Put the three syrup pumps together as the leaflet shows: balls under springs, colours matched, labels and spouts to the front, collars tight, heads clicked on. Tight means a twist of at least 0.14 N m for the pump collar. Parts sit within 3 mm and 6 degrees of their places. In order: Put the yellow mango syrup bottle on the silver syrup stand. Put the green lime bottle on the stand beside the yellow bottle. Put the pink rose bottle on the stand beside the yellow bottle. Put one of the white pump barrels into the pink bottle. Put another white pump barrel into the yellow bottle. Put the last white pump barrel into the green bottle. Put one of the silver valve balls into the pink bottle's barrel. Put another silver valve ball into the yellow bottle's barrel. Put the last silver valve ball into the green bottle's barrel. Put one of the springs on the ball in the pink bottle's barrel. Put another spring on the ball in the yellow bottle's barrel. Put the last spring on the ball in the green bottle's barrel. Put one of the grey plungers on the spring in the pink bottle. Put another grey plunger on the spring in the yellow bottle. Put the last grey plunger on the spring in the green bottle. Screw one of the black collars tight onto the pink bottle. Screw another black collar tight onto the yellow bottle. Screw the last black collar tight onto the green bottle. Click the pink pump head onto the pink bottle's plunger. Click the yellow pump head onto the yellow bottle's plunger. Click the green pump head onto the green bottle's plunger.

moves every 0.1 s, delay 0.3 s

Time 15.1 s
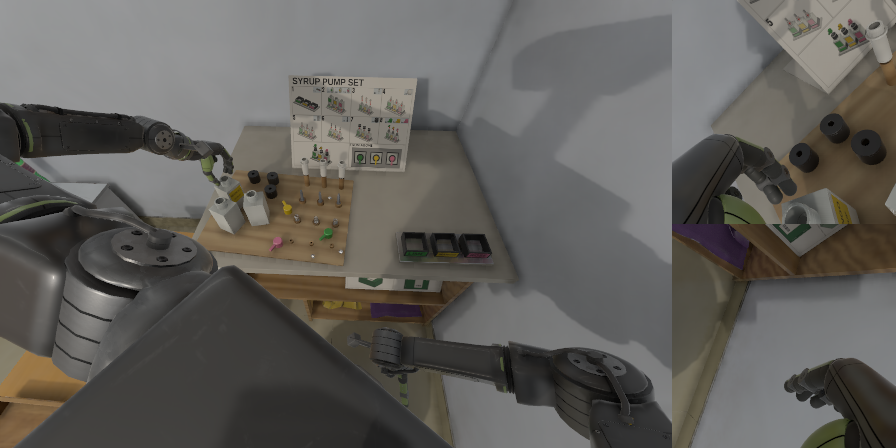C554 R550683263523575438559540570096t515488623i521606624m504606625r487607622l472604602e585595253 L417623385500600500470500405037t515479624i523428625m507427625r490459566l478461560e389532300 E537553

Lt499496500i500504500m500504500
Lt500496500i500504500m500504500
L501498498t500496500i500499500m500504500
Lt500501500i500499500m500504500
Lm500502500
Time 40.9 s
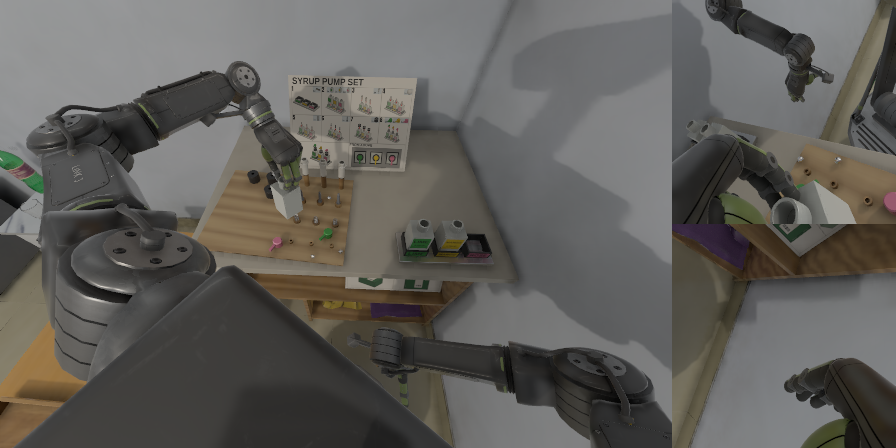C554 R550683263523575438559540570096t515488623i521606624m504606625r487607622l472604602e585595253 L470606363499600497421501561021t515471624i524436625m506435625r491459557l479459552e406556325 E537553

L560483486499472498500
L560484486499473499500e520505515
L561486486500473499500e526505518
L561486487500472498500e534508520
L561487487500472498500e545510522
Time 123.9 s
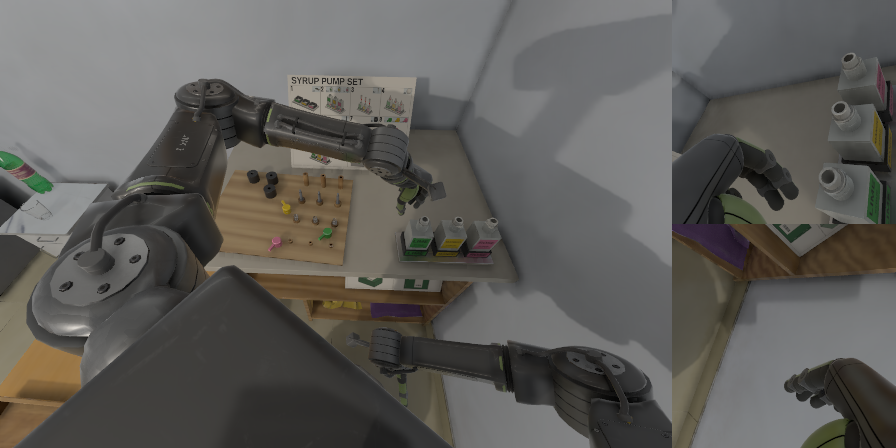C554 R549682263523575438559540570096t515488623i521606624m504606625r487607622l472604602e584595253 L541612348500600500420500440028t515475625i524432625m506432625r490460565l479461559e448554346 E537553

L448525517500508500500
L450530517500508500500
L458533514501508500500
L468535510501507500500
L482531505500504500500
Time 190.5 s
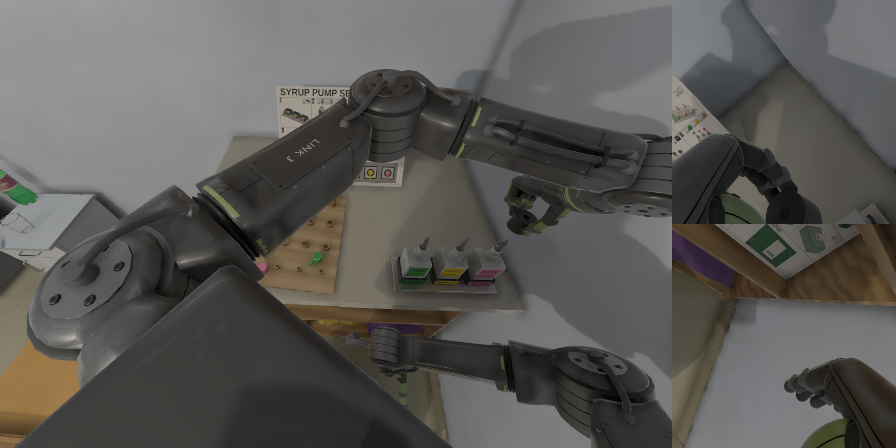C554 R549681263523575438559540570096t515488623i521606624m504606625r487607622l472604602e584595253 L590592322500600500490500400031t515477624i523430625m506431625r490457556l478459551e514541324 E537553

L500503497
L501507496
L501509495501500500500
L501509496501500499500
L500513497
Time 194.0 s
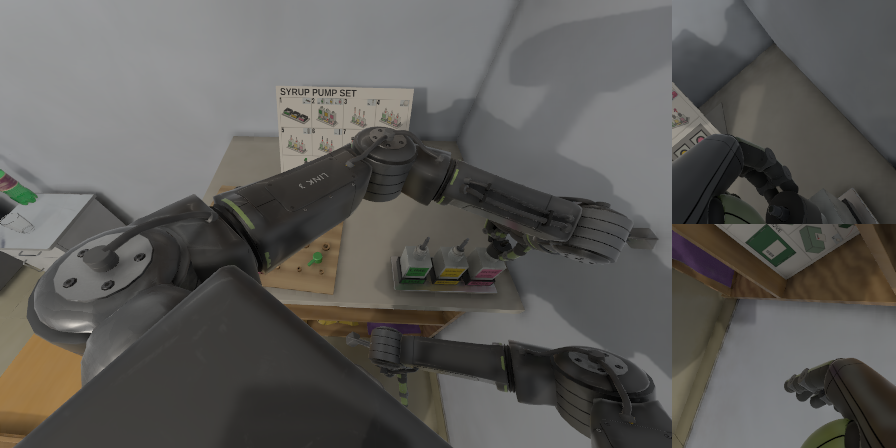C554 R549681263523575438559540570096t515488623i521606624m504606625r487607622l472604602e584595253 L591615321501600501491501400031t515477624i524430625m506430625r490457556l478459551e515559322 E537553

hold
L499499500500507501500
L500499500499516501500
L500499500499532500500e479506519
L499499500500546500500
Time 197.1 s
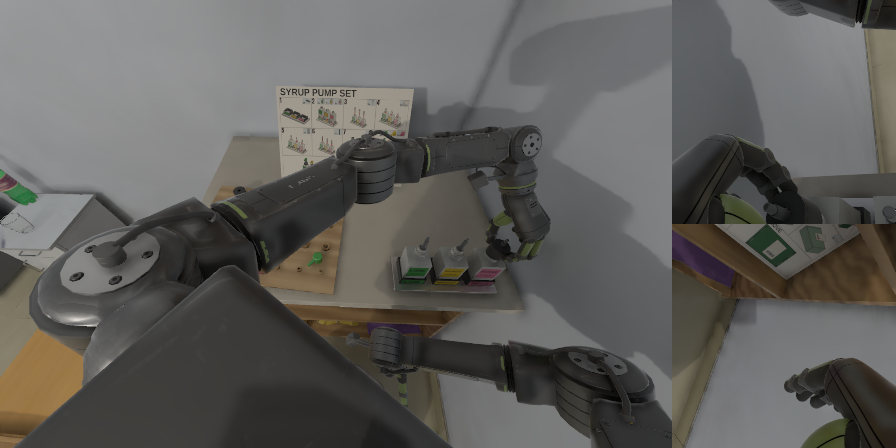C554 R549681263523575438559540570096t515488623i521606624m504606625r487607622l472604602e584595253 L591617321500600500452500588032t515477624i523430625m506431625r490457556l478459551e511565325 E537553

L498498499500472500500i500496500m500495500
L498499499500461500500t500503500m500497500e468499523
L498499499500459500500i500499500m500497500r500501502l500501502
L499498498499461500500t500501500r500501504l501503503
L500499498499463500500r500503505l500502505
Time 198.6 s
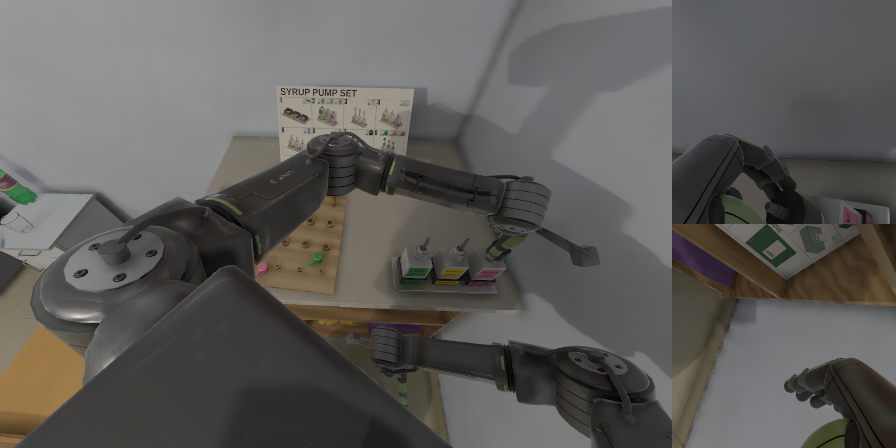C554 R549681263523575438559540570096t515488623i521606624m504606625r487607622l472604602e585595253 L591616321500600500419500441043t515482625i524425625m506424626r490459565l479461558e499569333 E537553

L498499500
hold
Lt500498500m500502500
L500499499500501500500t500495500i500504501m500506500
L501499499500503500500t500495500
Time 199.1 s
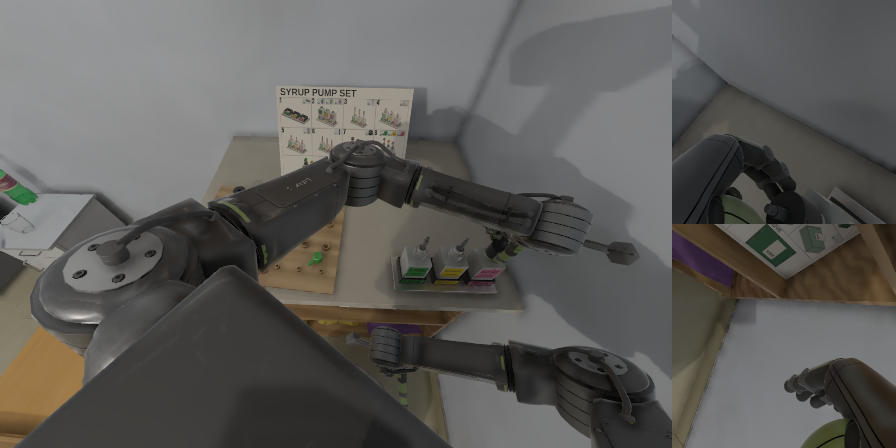C554 R549681263523575438559540570096t515488623i521606624m504606625r487607622l472604602e584595253 L591617321501600500457501410043t515482625i524425625m506424626r490459566l478461559e507568327 E537553

L500499499500506500500t500495500i500505500m500506500
L499499500500510500500t500501500i500507500m500506500
L499499500499524500500t500499500i500502500m500501500
L499499500499541500500t500493499i499504499m500502499r500500499e473496520
L499499499500549499500t500485497i499504498m500503498r500500497l501499498
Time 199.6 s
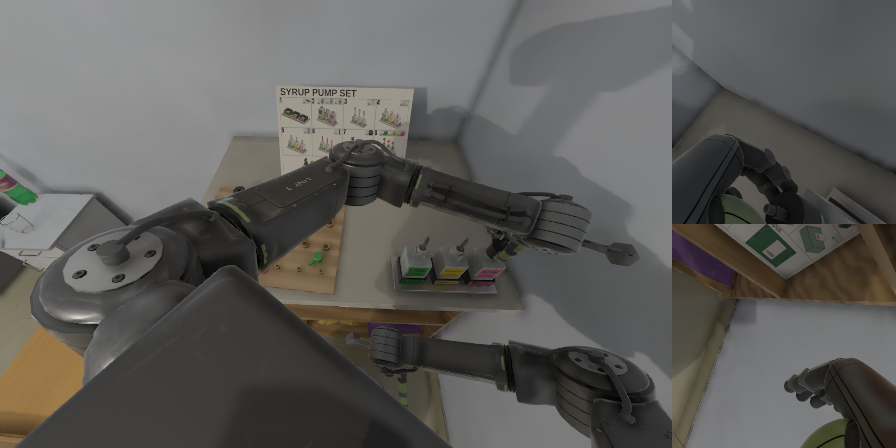C554 R549681263523575438559540570096t515488623i521606624m504606625r487607622l472604602e584595253 L591617321500600500452500412035t515479625i524429626m506429626r490459566l478461559e507568328 E537553

L499499498500548498500t500483496i499507498m500506498e475494516
L499498498499546499500i499508498r500500497l501499497e482489512
L499498499499542499500i499510498m500507498r500500497
L500498500500539498500l500500498
L500498499500538498500r500500497l500500498
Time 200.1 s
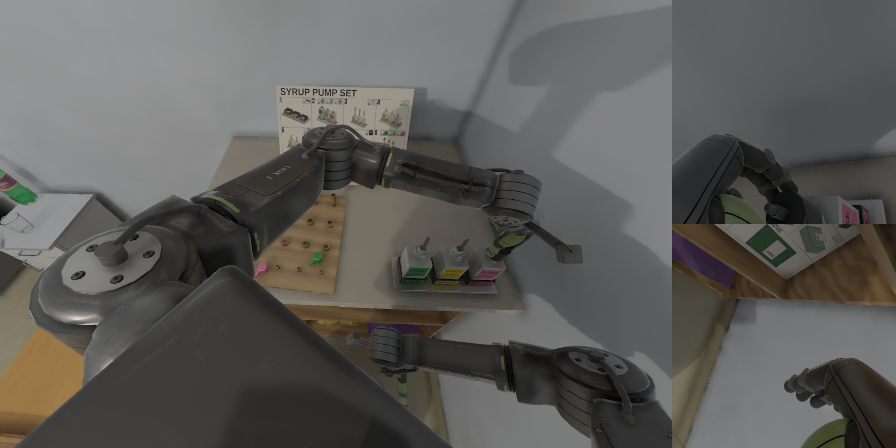C554 R549681263523575438559540570096t515488623i521606624m504606625r487607622l472604602e585595253 L591617321499600500407499464032t516477624i524429625m506431625r490459564l479460558e495566336 E537553

L500498499500537499500
L500499499500538500500i499509498r500500497l500499498
L500499499500536499500e524503486
L500499498500532499500r500499497l500499498
L500498499500529499500
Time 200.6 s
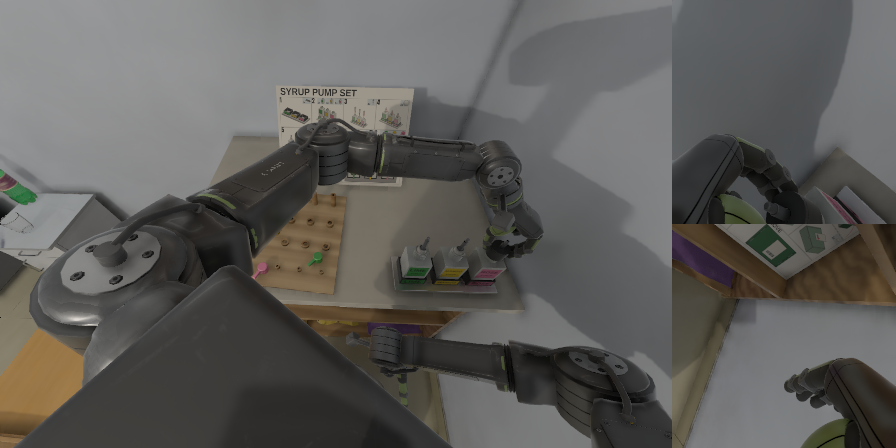C554 R549681263523575438559540570096t515488623i521606624m504606625r487607622l472604602e584595253 L591617321500600500407500537031t515477624i524430625m507431625r490459560l479460554e494566336 E537553

L499499499500528500500
L499499499501522500500r499499499l500499499
L499499498501511499500
L499498499500503500500
hold
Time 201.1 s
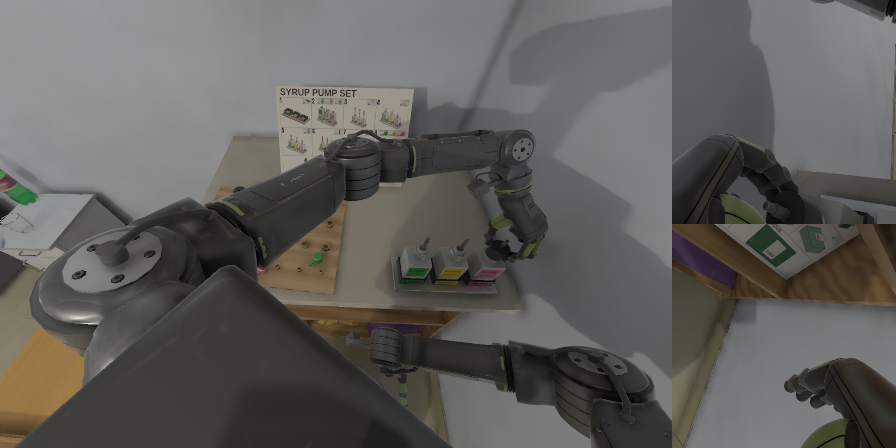C554 R549681263523575438559540570096t515488623i521606624m504606625r487607622l472604602e584595253 L591617321500600499439500580031t515477624i524430625m507431625r490459557l478459552e508566327 E537553

hold
hold
L499499498501499500500t500492499i500505499m500504499
L498499498501497499500t500499500i500501500m500501500
L498499499500492499500t500502500i500498500m500498500e489500510
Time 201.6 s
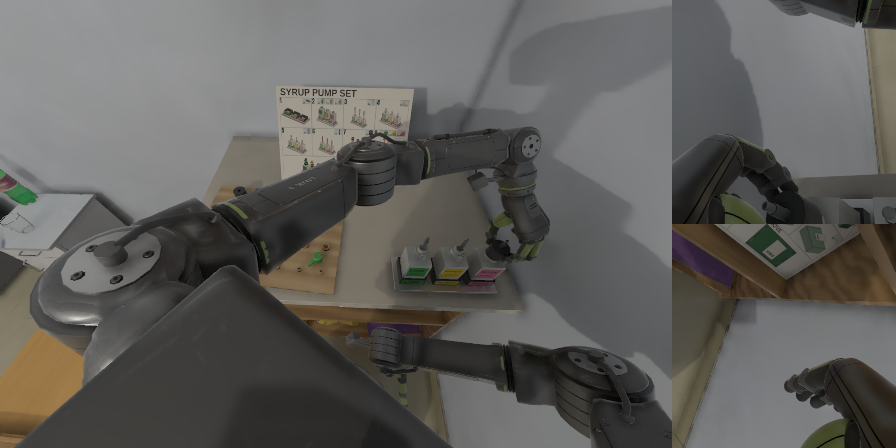C554 R549681263523575438559540570096t515488623i521606624m504606625r487607622l472604602e584595253 L591617321500600500452500588031t515477624i524430625m507431625r490458556l478458551e511565325 E537553

L498498500499485500500t500504500i500496500m500496500
L498498500500472501500t500504500i500495500m500495500
L498499499500461501500
L498499499500459500500t500501500m500497500r500500503l500502503
L499498498499461500500r500501504l500501503
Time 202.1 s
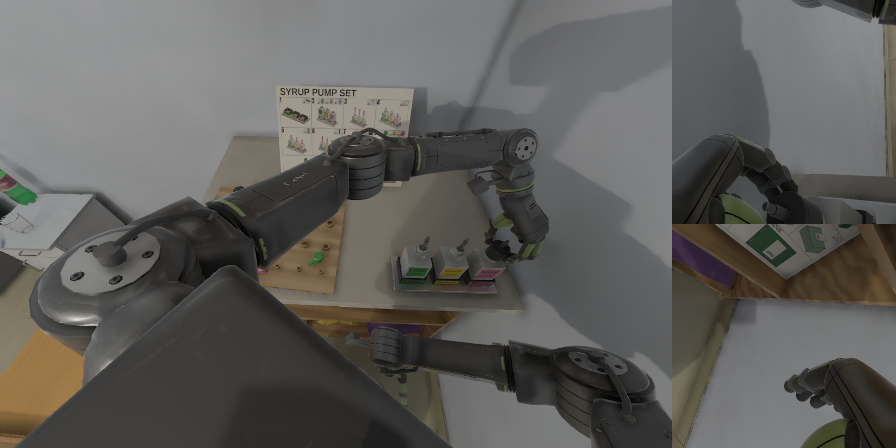C554 R549681263523575438559540570096t515488623i521606624m504606625r487607622l472604602e584595253 L591617321500600500441500581036t515480624i524428626m507429626r490458556l478458551e506565329 E537553

L499499498499463500500r500501507l501502505
L500499498500463500500l501501502e491504503
L500499498500462500500r500501505l501502503e498521496
L500500499500458501500l501501503
L500500500500454501500r500500502
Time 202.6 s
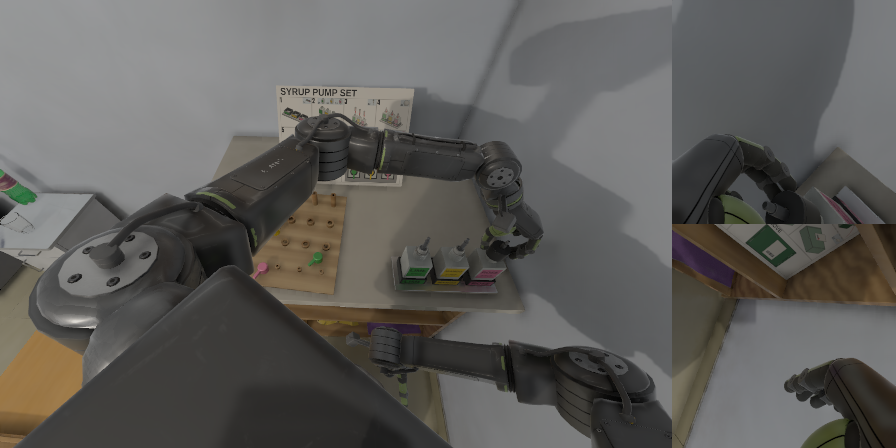C554 R549681263523575438559540570096t515488623i521606624m504606625r487607622l472604602e585595253 L591617321500600500403500522043t515482624i524424626m507425626r490459560l478459555e493563338 E537553

L500499500500452501500r500500501
L500499499500452501500l500500501
L500499499501457501500
L499500499501463501500
L498500500500476501500
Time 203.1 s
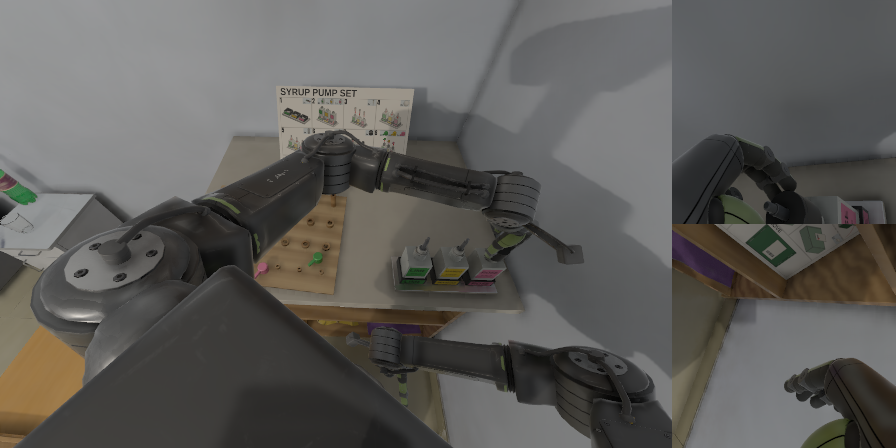C554 R549681263523575438559540570096t515488623i521606624m504606625r487607622l472604602e584595253 L591617321500600500416500445043t515482624i524424626m507425626r490460566l479461559e497569334 E537553

hold
hold
L499499499500502501500t500496500i500505500m500504500
L499500498500504501500t500495500i500506500m500506500e499496502
L499500498500507500500t500495500i500506500
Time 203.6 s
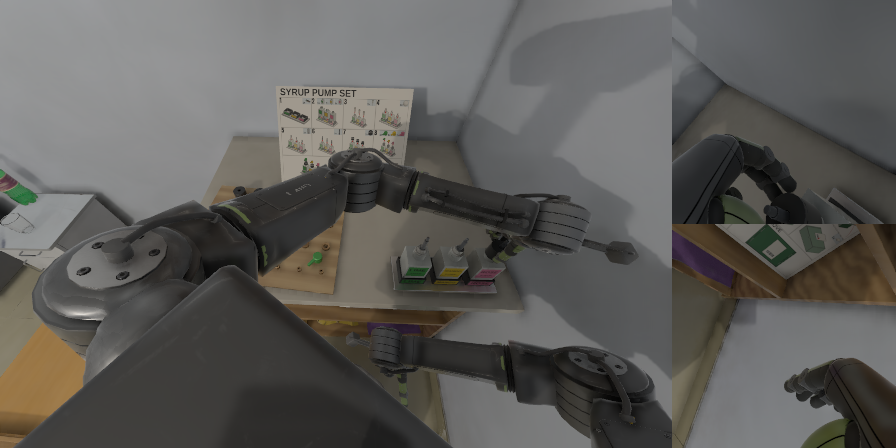C554 R549681263523575438559540570096t515488623i521606624m504606625r487607622l472604602e584595253 L591617321501600500456500410043t515482624i524424626m507425626r490460566l479461559e507572327 E537553

L499499499500514500500t500495500i500506500m500506500
L499499500500530500500t500501500i499501500m500506500
L499499500500546499500t500495499i499504499m500503499
L498499499500551499500t500489497i499506498m499504497r500500497l501499498e471494520
L498499499499549499500t500483496i499508498m499504497e478488516
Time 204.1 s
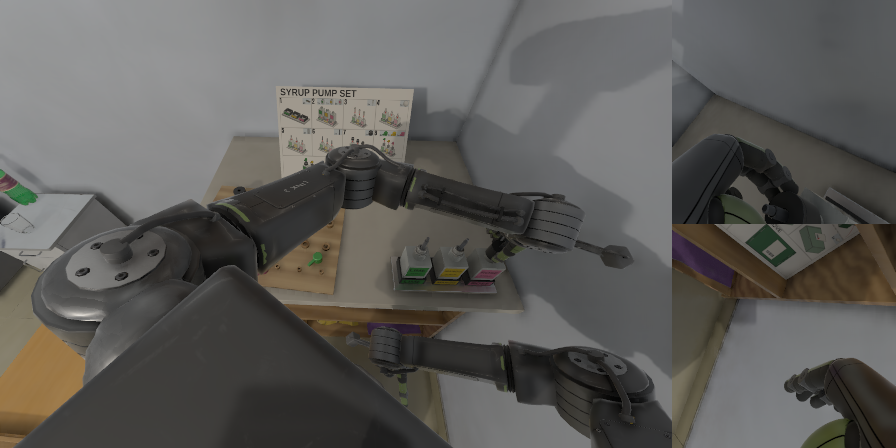C554 R549681263523575438559540570096t515488623i521606624m504606625r487607622l472604602e584595253 L591617321500600500445500416034t515479625i524429626m507430626r490460566l479461559e505571329 E537553

L499498499499545499500m500505498r500500497l501500497
L500498499499541498500i499509498m500506498r500500497l501500498
L500498499499540499500l500500498
L500498500500539499500r500500497l500500498
L500498499500539499500
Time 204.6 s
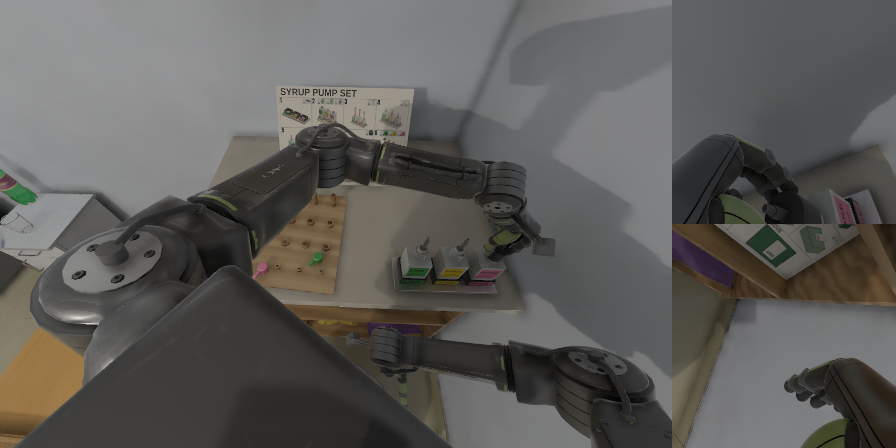C554 R549681263523575438559540570096t515488623i521606624m504606625r487607622l472604602e584595253 L591618321499600500401499488032t516477624i524430626m506432625r490460563l479460557e493567337 E537553

L500498499500538499500r500499497l500499498
L500498499500535499500
L500499499500531499500t499486497r500499497l500499498
L500499499500528499500
L499499498501524500500
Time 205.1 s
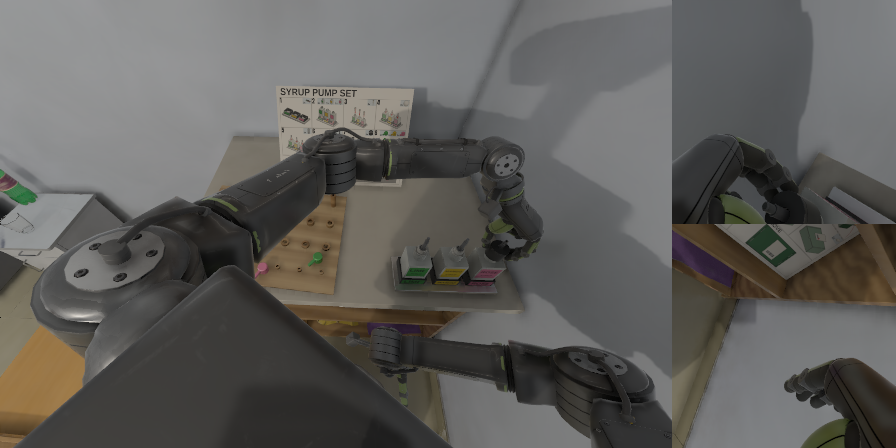C554 R549681263523575438559540570096t515488623i521606624m504606625r487607622l472604602e584595253 L591618321499600500418499557031t516477624i524430626m506432625r490460559l479460554e498569334 E537553

L499499498501514500500m500506499r500499499l500499499
hold
hold
Lr500499499
L499498500500499500500t500494499i499504499m500503499r500499500
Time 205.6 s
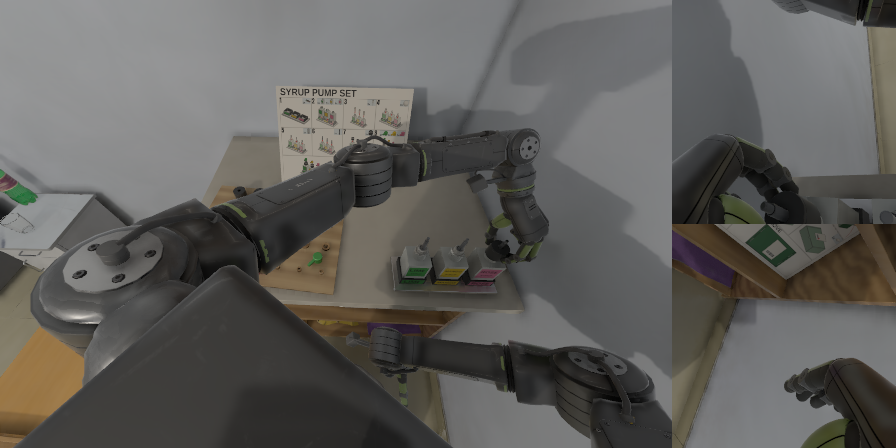C554 R549681263523575438559540570096t515488623i521606624m504606625r487607622l472604602e584595253 L591618321500600500452500588031t514477624i524430626m506431625r490459557l478459552e510567325 E537553

L499497500500497500500t500501500i500499500m500499500r500501500
L498497500500492500500t500502500i500497500m500497500r500501500
L498498499500485500500t500504500i500496500m500495500e483502514
L498499499500472500500t500504500i500496500
L498499500500461500500t500502500
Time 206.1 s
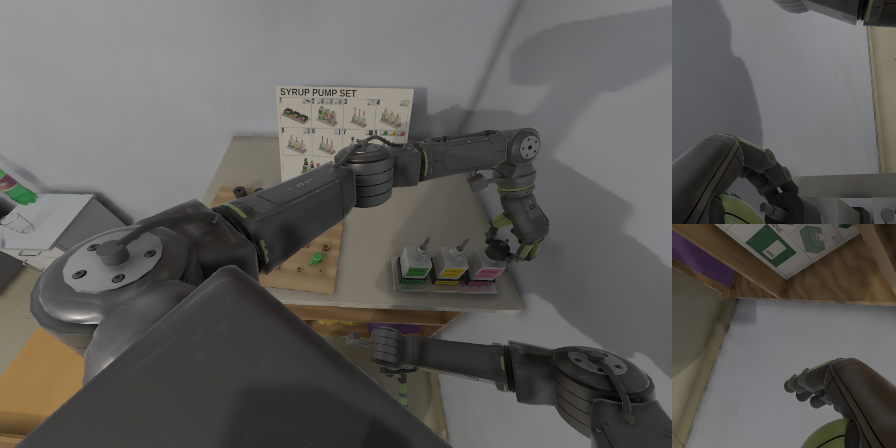C554 R549681263523575438559540570096t515488623i521606624m504606625r487607622l472604602e584595253 L591617321500600500450500587033t514478624i524430626m506431626r490458556l478458551e510567325 E537553

L498499499500459500500i500498500m500497500r500500503l500501501
L499499498499460500500t501500500r500501504l500500503
L500499498499461500500r500501503l500500503e486500507
L499499498500461501500r499499504l500501503e493508501
L499499498500460501500r500500504l500501503
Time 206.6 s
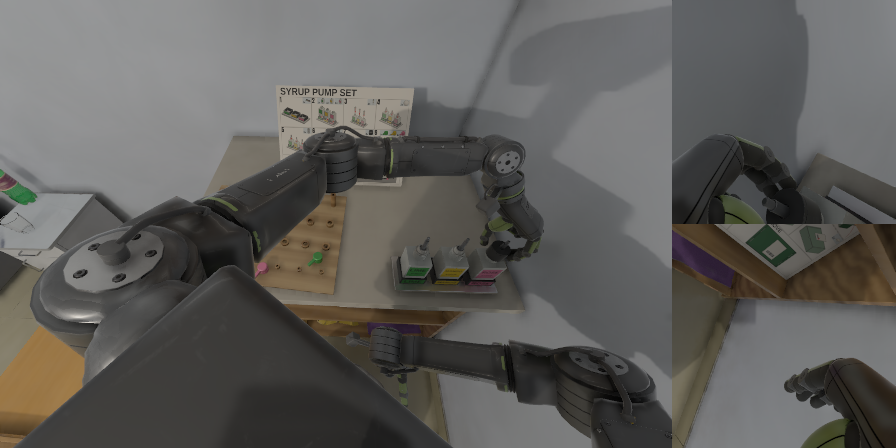C554 R549681263523575438559540570096t515488623i521606624m504606625r487607622l472604602e585595253 L591617321500600501412499548042t514482624i524425626m506426626r490459557l478459552e496568335 E537553

L500499499500457500500
L500500499500454501500r500500502l501502503
L500500499500452501500r500500502l501501503
L500499499500452501500r500500502l501500502
L500499500501457501500l501500501
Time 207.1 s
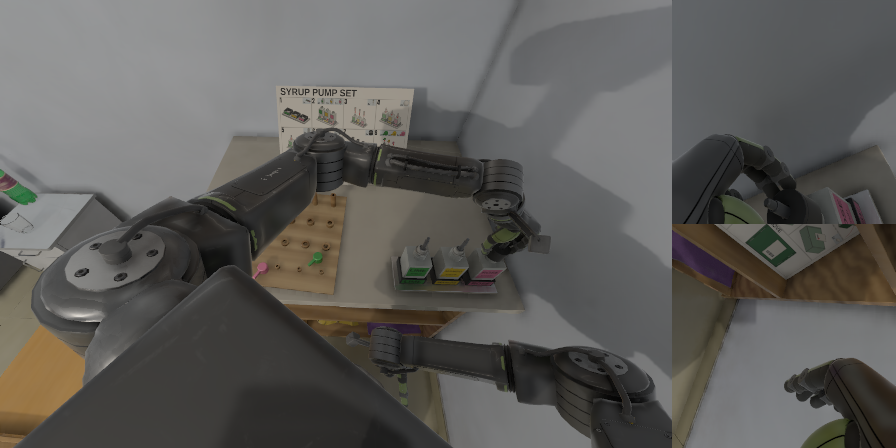C554 R549681263523575438559540570096t515488623i521606624m504606625r487607622l472604602e584595253 L591617321500600500403500475043t515482624i524424626m506424626r490459563l478460556e493570336 E537553

L500500499501466501500e526500481
L499500499500480501500
Lr500500501
hold
hold
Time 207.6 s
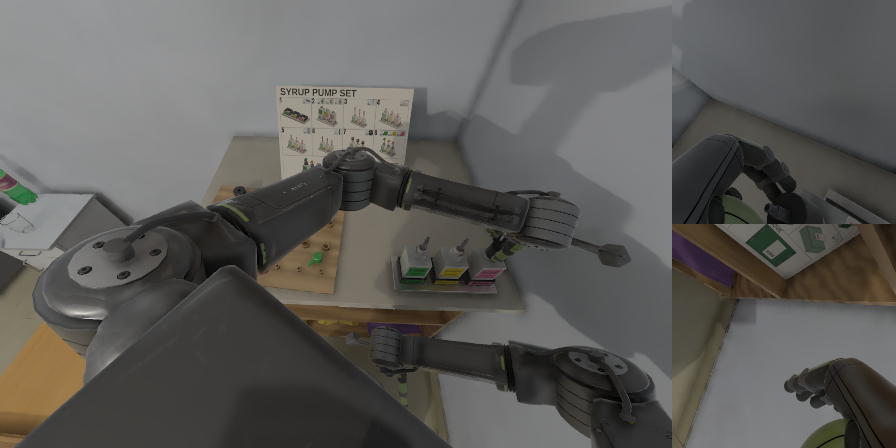C554 R549681263523575438559540570096t515488623i521606624m504606625r487607622l472604602e584595253 L591617321501600500451500413043t515482624i524424626m506424626r490459565l479461559e505572327 E537553

L499499499500502500500t500495500i500506500m500506500
L500500499500504500500
L500500499500508500500i500506500m500506500
L499499499500514500500t500501500i500506500m500506500
L499499499500530500500i500501500m500506500
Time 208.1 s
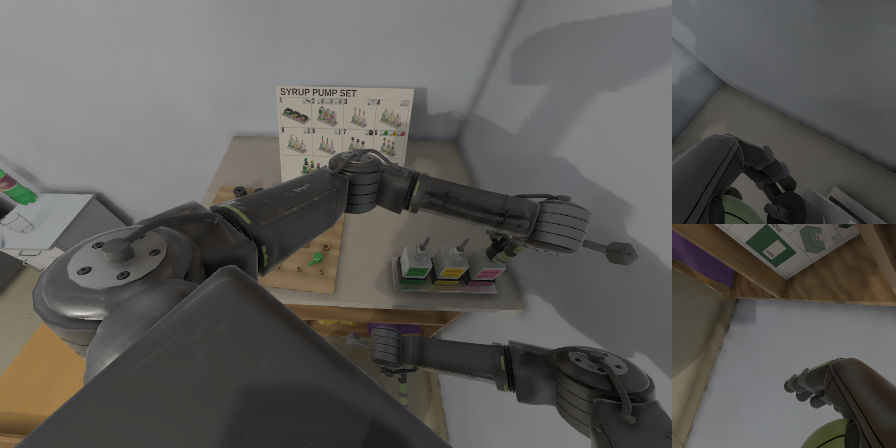C554 R549681263523575438559540570096t515488623i521606624m504606625r487607622l472604602e584595253 L591617321500600500455500411041t515481624i524425626m506425626r490459566l479461559e507572326 E537553

L499499499500545500500t500496499i499503499m500502499e471495521
L498499499500550499500t500488498i499504498m500501498r500500498l500499498
L498499499500549499500t500483497i499507498m500503498r500500497l500500497e477489516
L499498499499546499500m500505498
L500498500499542498500i499509498m500506498r500500497l501500498
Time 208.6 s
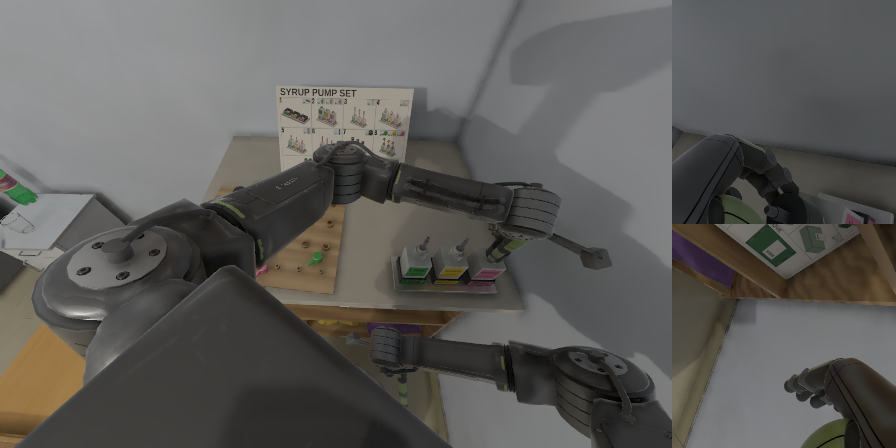C554 R549681263523575438559540570096t515488623i521606624m504606625r487607622l472604602e584595253 L591617321499600500421499439034t515481624i524430626m506433626r490459566l479461559e499571333 E537553

L500498500499539498500t500487497r500500497l501499498
L500498499500539499500l501499498
L500498499500539499500r500500497l500500498
L500498499500538499500e522500488
L500499498500535499500r499500497l500500498
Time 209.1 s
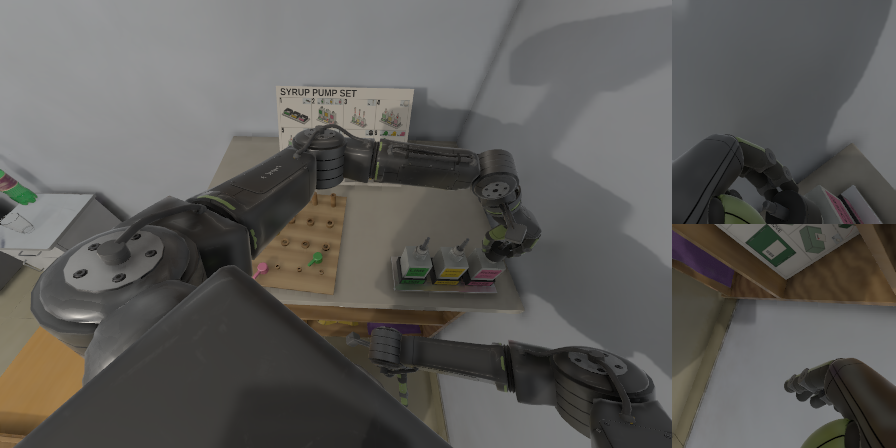C554 R549681263523575438559540570096t515488623i521606624m504606625r487607622l472604602e584595253 L591618321499600500402499517032t515477624i524430625m506431625r490459562l479460556e492568337 E537553

L500498499500531499500
L500499499500528499500
L500499499500524500500r500499498l500499499
L499498498501514500500
L499498498
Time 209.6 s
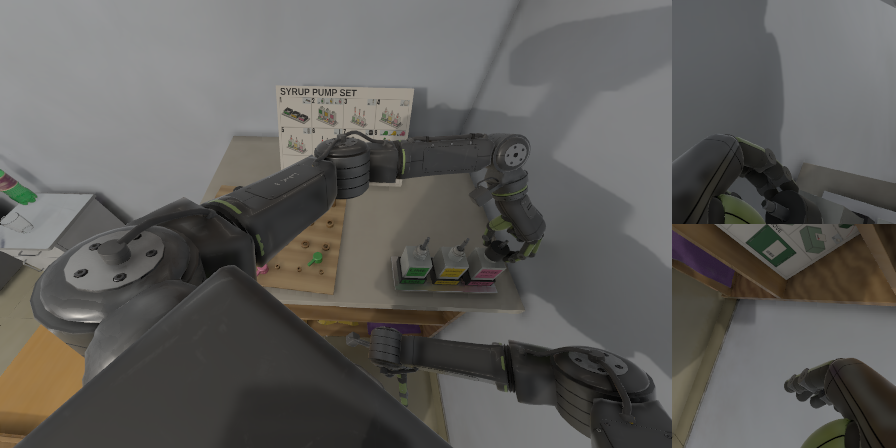C554 R549681263523575438559540570096t515488623i521606624m504606625r487607622l472604602e584595253 L591618321500600500434500575032t515477624i524430625m506431625r490460558l479460553e503568330 E537553

Lr500499499l500499499
L498499500500500500500
hold
hold
hold
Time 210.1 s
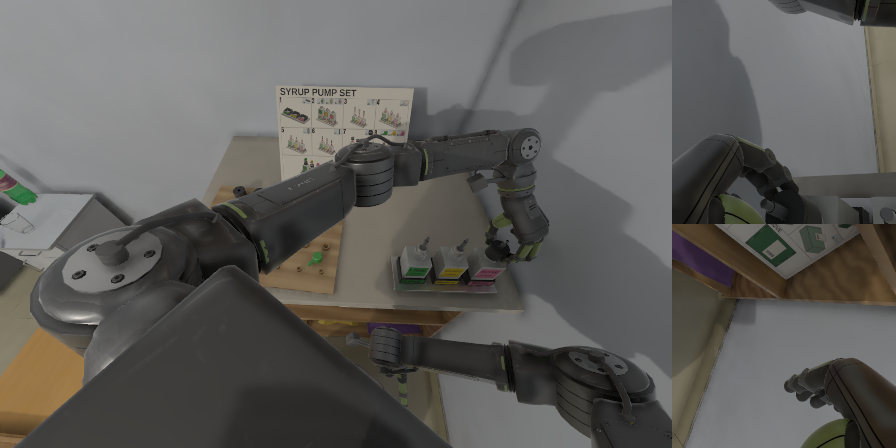C554 R549681263523575438559540570096t515488623i521606624m504606625r487607622l472604602e584595253 L591618321500600500452499588032t515477624i524430625m506431625r490459557l478459552e510566325 E537553

L500498498500499500500t500491498i499506499m500504499r500499500
L500498498500497500500t500497500i500502500m500501500
L499498498500492500500t500501500i500499500m500499500r500501500e491500507
L498498499500485500500t500503500i500497500m500497500r500501500
L498498500500472500500t500504500i500496500m500496500
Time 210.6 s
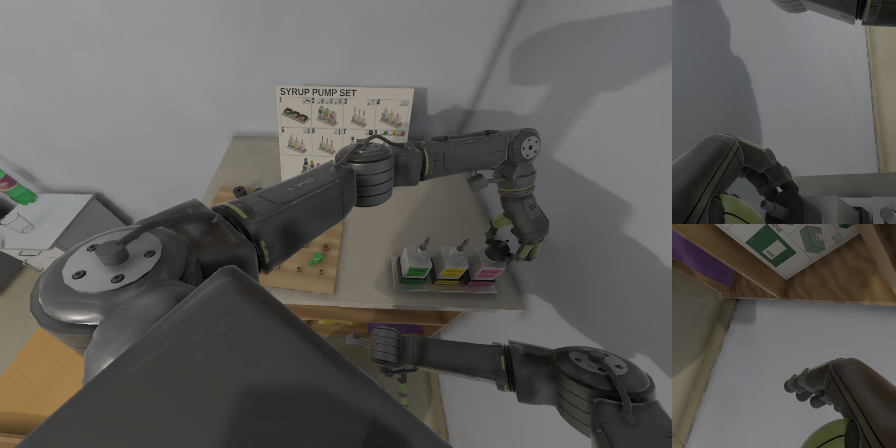C554 R549681263523575438559540570096t515488623i521606624m504606625r487607622l472604602e584595253 L591618321499600500451499587032t514478624i524430625m506431625r490458556l478458551e510566325 E537553

L498499500500461500500
L498498499499459500500t501501500i500497500m500497500r500500502l500501501e470496520
L499498498499460500500t501500500m500498500r500500504l500501504
L499499498500461500500m500498500r500501503l500501503e486501507
L500499498500461500500i499500500r500501506l501502503e492510501
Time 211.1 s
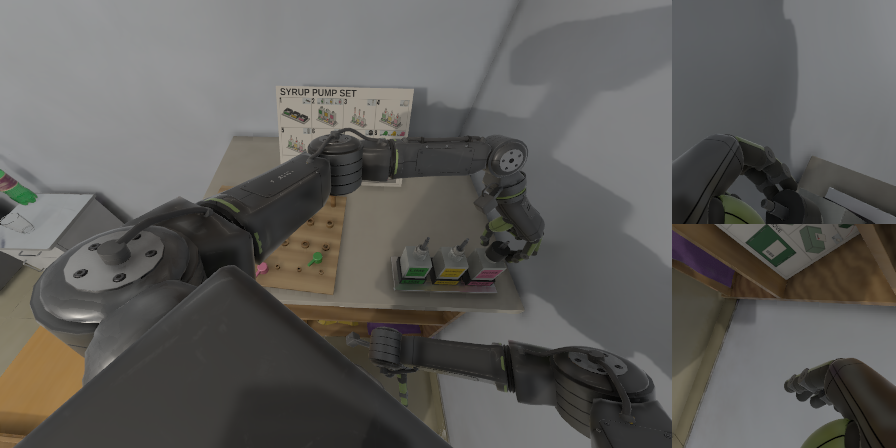C554 R549681263523575438559540570096t515488623i521606624m504606625r487607622l472604602e584595253 L591618321499600501416499555041t514482624i525426626m506427625r490459556l478458551e499568333 E537553

L500500499499460500500l501501504
L500500499500457501500r500500504
L500499499500453501500r500500502l500500504
L501499499500452501500r500500502l500500502
L500499499501453501500
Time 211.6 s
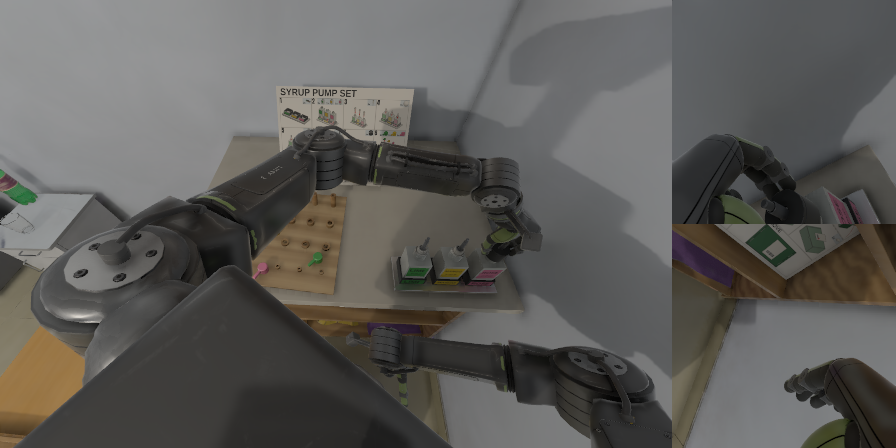C554 R549681263523575438559540570096t515488623i521606624m504606625r487607622l472604602e584595253 L591618321500600500400500491042t515482624i524424626m506425625r490460563l479461556e492568337 E537553

L500499499501458501500
L500499499501465501500
L499500499500480501500e517498488
L498500499500493501500
hold
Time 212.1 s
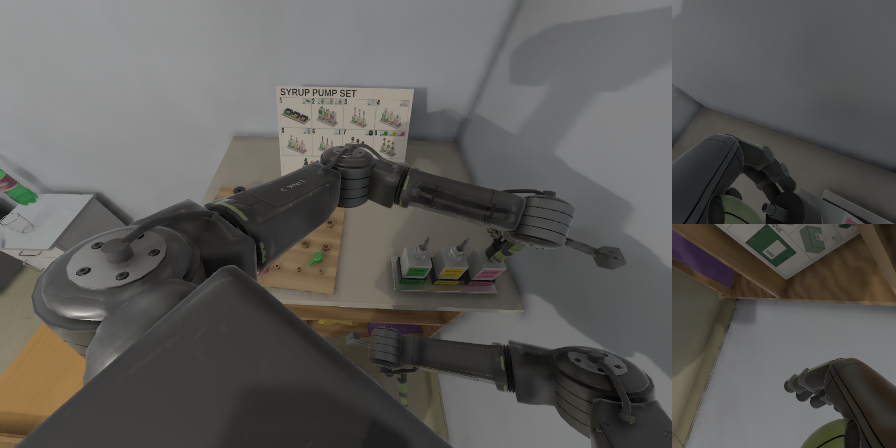C554 R549681263523575438559540570096t515488623i521606624m504606625r487607622l472604602e584595253 L591617321501600500446500416042t515482624i524425626m506424625r490460566l479461559e503571329 E537553

hold
L499499500500502500500t500495500i500505500m500505500
L500499500500504500500
L500499500500508500500i500506500m500505500
L499498500500515500500t500501500i500506500m500505500
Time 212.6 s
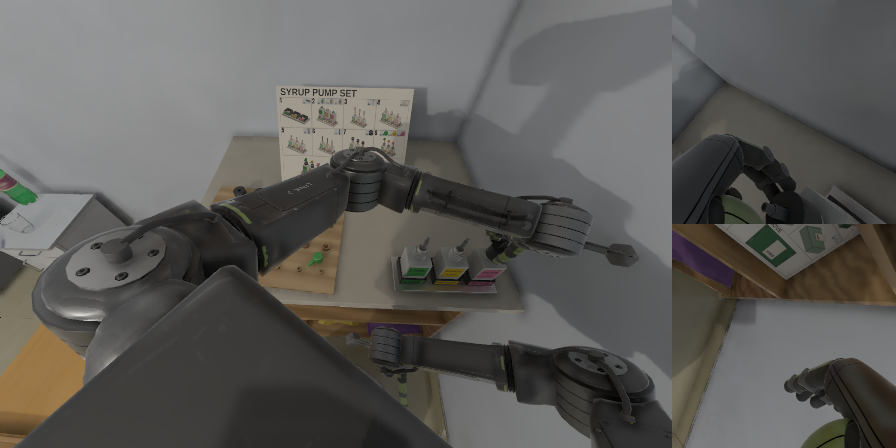C554 R549681263523575438559540570096t515488623i521606624m504606625r487607622l472604602e584595253 L591618321500600500456500410042t515482624i524425626m506425625r490460566l479461559e507571326 E537553

L499498500500531499500i500501500m500505500
L499499500500545499500t500495499i500502499m500502499
L498499499500550499500t500487498i500503499m500502499r500500498l500500498e472495519
L498498498499549499500t500482496i499507498m500504498r500500497l501500497e478488516
L499498498499545499500t500485497
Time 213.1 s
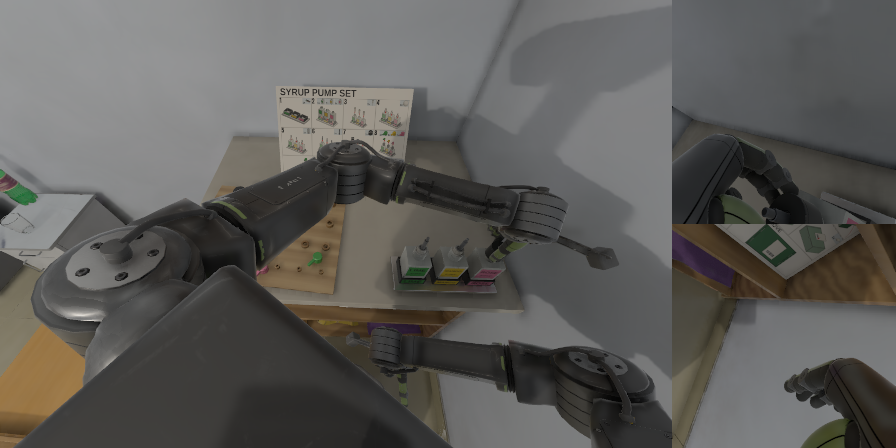C554 R549681263523575438559540570096t515488623i521606624m504606625r487607622l472604602e584595253 L591618321500600500433500425035t516481624i524431626m506431626r490460566l479461559e502571331 E537553

L500498499499540498500i499510498m500506498r500500497l501499498e495487506
L501498499499537498500r500500497l500500498e501485503
L500498500500536499500l500500498
L500498500500537500500t500486497r500500497l500500498
L500499499500538499500
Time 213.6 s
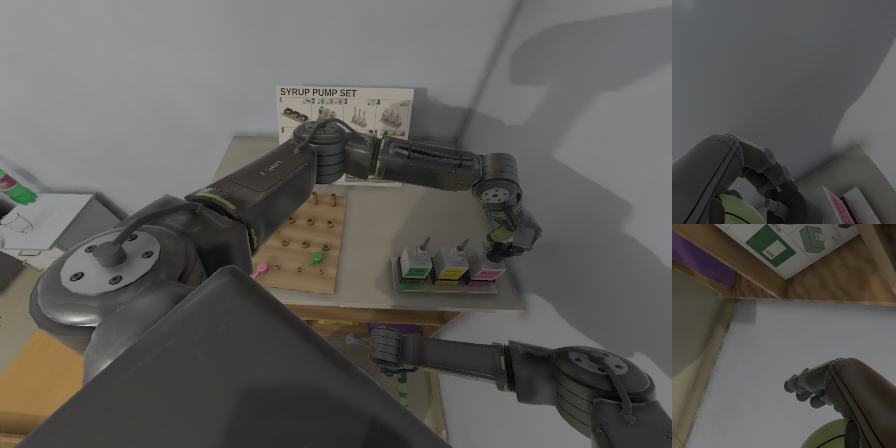C554 R549681263523575438559540570096t515488623i521606624m504606625r487607622l472604602e584595253 L591618321499600500400499509031t516477624i524430625m506431625r490460562l479460556e492565338 E537553

L500499498500535499500r500499497l500499498
L499499498500531499500
L500499499500528499500t500490498i499507499m501504499l500499498
L500499499500526499500r499499499
L499498499501518500500r499499499l500499499
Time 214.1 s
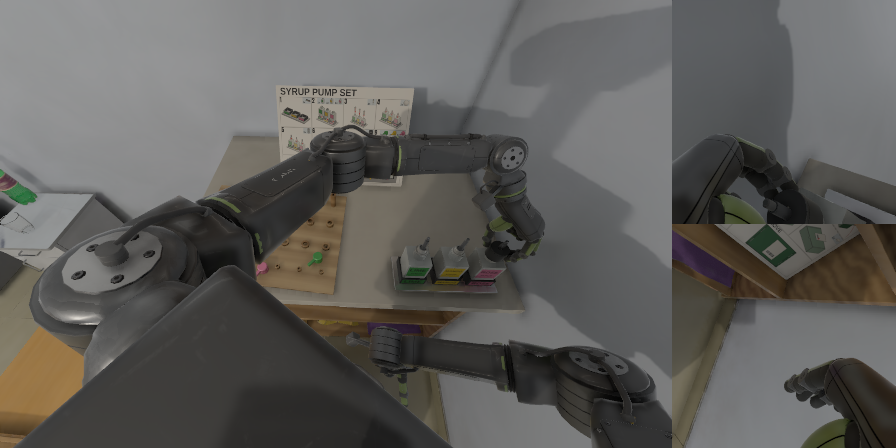C554 R549681263523575438559540570096t515488623i521606624m504606625r487607622l472604602e584595253 L591618321499600500427500569031t515477624i524430626m506431625r491459558l479460553e500567333 E537553

L499498499501507500500
hold
Lr500498499
Lt500492499i499506499m500504499r500499499
L498499499t500497499i499503499m500501499
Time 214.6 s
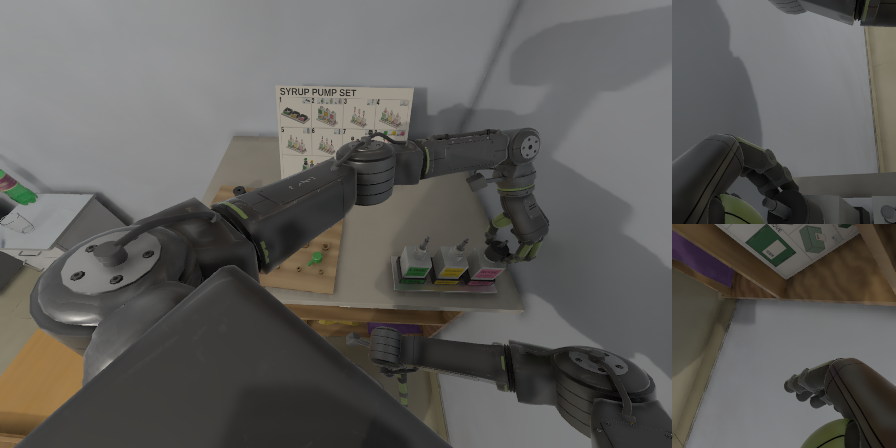C554 R549681263523575438559540570096t515488623i521606624m504606625r487607622l472604602e584595253 L591618321500600500452500588032t515477624i524430626m507431625r490458557l478458551e510565325 E537553

L498499498500498500500t500501500i500499500m500499500r500501500
L498499499500493500500t500502500i500497500m500497500e492499507
L498498499500487500500t500504500i500495500m500495500
L498498500500475500500t500505500i500494500m500494500r500502503l500501503
L498500500500462501500t500502500i500496500r500501506
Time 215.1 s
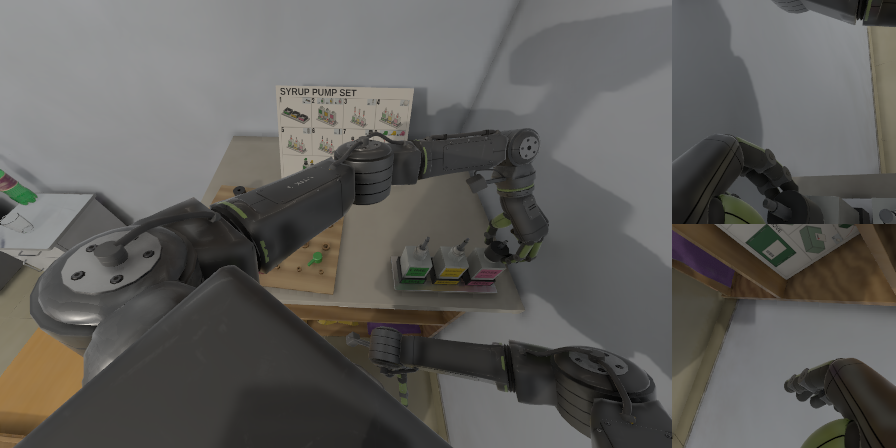C554 R549681263523575438559540570096t515488623i521606624m504606625r487607622l472604602e584595253 L591618321500600500450500586034t515479624i524429626m507430625r490458556l478458551e510566326 E537553

L498499499500459500500i500499500m500498500r500501505l501502506
L499498498500461500500l500501503e478488515
L499498498499463500500r500500502l500500503
L500499497499463500500r500500502l500500502e492501504
L500500498499463501500i500501499r500500502e496521497
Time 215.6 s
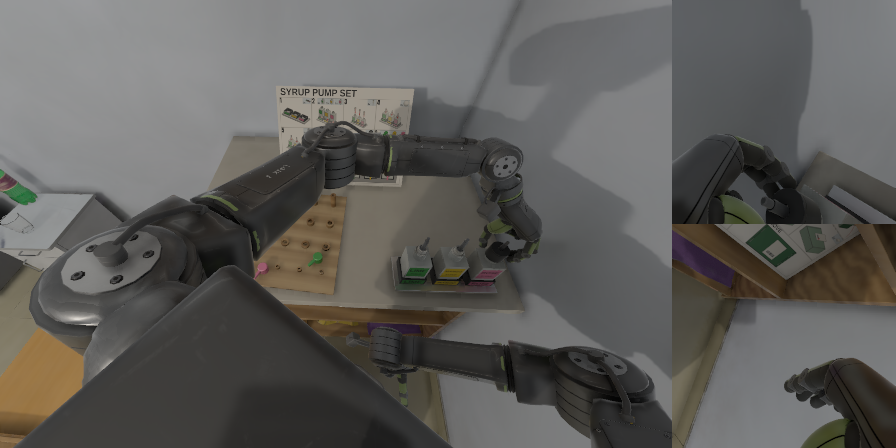C554 R549681263523575438559540570096t515488623i521606624m504606625r487607622l472604602e584595253 L591618321500600501411499545044t515482624i524423626m507424625r490459561l478460556e496566335 E537553

L499500499500460501500r500500502e502524493
L499499500500456501500r500500502l501500501
L500499499500453501500r500500502e520504488
L501499499501452501500
L500499499501455501500l500501501e530501481
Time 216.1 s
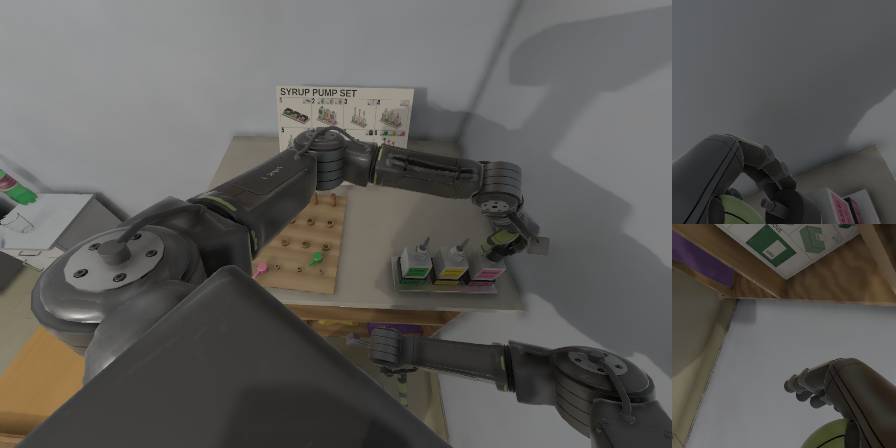C554 R549681263523575438559540570096t515488623i521606624m504606625r487607622l472604602e584595253 L591618321500600500403500475043t515482624i524425625m507424625r490460564l478460558e492569337 E537553

L499500499500461501500
L499500500501472501500
L499500499501487501500
hold
L499499500500500501500
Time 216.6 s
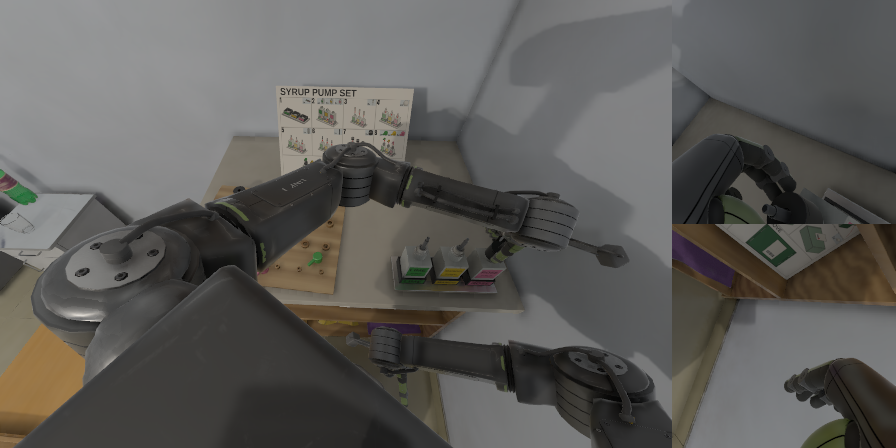C554 R549681263523575438559540570096t515488623i521606624m504606625r487607622l472604602e584595253 L591618321501600500450500413043t515482624i524425625m507424625r490460566l479461560e504570329 E537553

hold
L499499499
L499499499500501500500t500495500i500504500m500505500
L500499499500502500500
L500499499500505500500m500505500
L499499499500510500500t500501500i500504500m500505500
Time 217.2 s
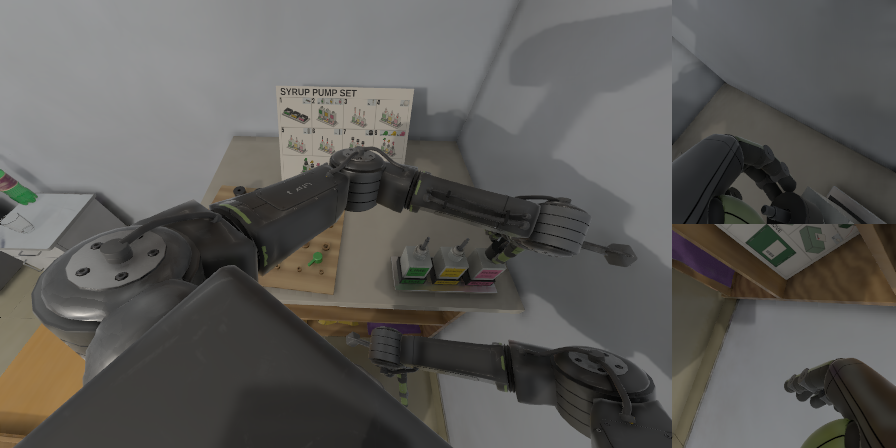C554 R549681263523575438559540570096t515488623i521606624m504606625r487607622l472604602e584595253 L591618321500600500456500410043t515482624i524425625m507424625r490460566l479461560e507571327 E537553

L499499499500522500500t500502500m500501500
L499499500499539499500t499500500i499499501m500501500e474495520
L499499499499549499500t500492499i499500500m500502499r500500499l500500499
L498498499500550499500t501487498i499504499m499505498r500500497l501500497e473491518
L499498499500547498500t501485497i499507498m499507497
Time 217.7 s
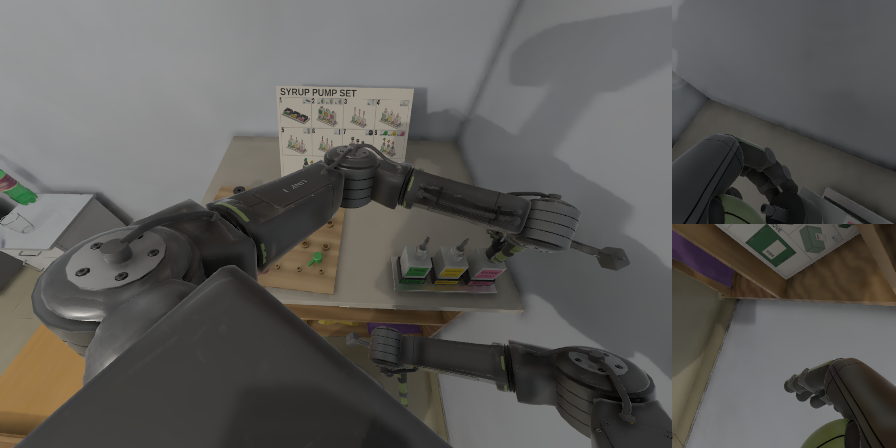C554 R549681263523575438559540570096t515488623i521606624m504606625r487607622l472604602e584595253 L591618321500600500445500417035t515480624i524429625m507430626r490460566l479461560e504571329 E537553

L500498499499542498500r500500497l501499497e491493507
L500498499499539499500t500487497i499508498m500507498r500500497l501499497
L500498499500538499500
L500498499500539499500r500500497l500500498
L500498499500539499500t499487497r500500497l500500498
